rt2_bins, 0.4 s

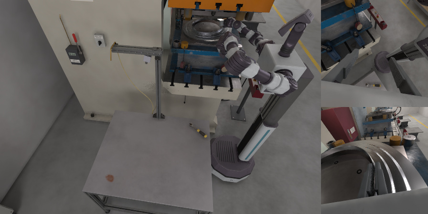R 303 -949 1285, 20 -91 -37, -96 -25 9, 6. L 336 -138 1363, -40 -48 -78, -69 72 -8, 83. Camera 669 1063 2118, 10 -65 -75, -99 -14 0

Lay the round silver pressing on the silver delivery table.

0 126 159 128 126 129 110 255 127 108 114 122 172 165 61
